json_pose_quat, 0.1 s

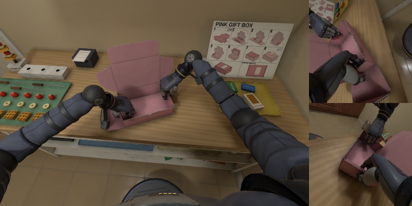R 536 -137 55, -3 0 -100, -18 98 1, 0, tips 16 38 123, 16 55 124, 7 46 62, -10 43 56, -22 42 51. L 474 94 36, 16 23 -96, -22 96 20, 29, tips 15 -25 124, 21 -69 125, 4 -70 125, -13 -69 122, -28 -70 109. Base. Head -8 54. Camera 120 -10 602, 58 -8 -81, -14 -99 0
{"right": {"position": [0.536, -0.137, 0.055], "rotation": [0.015, 0.090, -0.996, -0.003], "gripper": 0.000, "thumb": [0.016, 0.038, 0.123], "index": [0.016, 0.055, 0.124], "middle": [0.007, 0.046, 0.062], "ring": [-0.010, 0.043, 0.056], "little": [-0.022, 0.042, 0.051]}, "left": {"position": [0.474, 0.094, 0.036], "rotation": [0.093, -0.100, 0.985, 0.110], "gripper": 0.029, "thumb": [0.015, -0.025, 0.124], "index": [0.021, -0.069, 0.125], "middle": [0.004, -0.070, 0.125], "ring": [-0.013, -0.069, 0.122], "little": [-0.028, -0.070, 0.109]}, "base": [0.000, 0.000, 0.000], "head": [-0.140, 0.944]}

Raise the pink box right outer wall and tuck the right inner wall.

{"right": {"position": [0.536, -0.138, 0.047], "rotation": [0.019, 0.088, -0.996, -0.002], "thumb": [0.021, 0.065, 0.110], "index": [0.021, 0.034, 0.114], "middle": [0.007, 0.045, 0.063], "little": [-0.021, 0.042, 0.051]}, "left": {"position": [0.475, 0.094, 0.035], "rotation": [0.092, -0.100, 0.985, 0.110], "gripper": 0.022, "thumb": [0.015, -0.029, 0.124], "index": [0.021, -0.065, 0.125], "middle": [0.004, -0.066, 0.125], "ring": [-0.013, -0.063, 0.122], "little": [-0.028, -0.065, 0.109]}}
